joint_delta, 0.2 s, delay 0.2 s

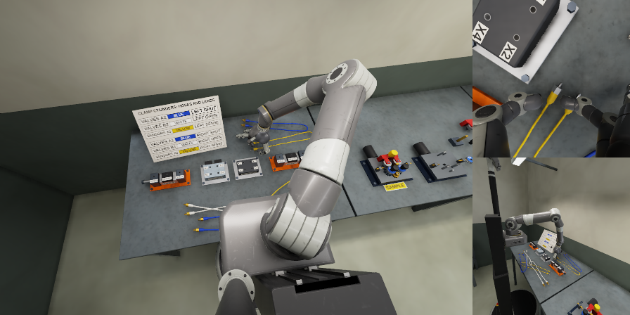R joints 36 71 34 99 -63 39 -16, 554 -34 20, -8 14 -99, 82 57 1, 27, tips 0 -26 158, 30 125 157, 0 24 160, -30 125 157. Torso joints 978. Base. Head -7 62. Camera 5 148 978, 46 -6 -88, -13 -99 0

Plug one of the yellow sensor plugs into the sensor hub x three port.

R496509488501495482511501t500499500i500500501m500499500r500500501 B500500500 E499500
